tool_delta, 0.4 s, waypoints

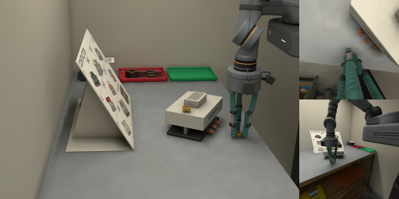R 279 557 1192, 0 100 0, -87 0 50, 24. Base. Camera 1427, 0 36 93, 100 -1 0

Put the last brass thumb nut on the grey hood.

R500500495500500497492 B500500500
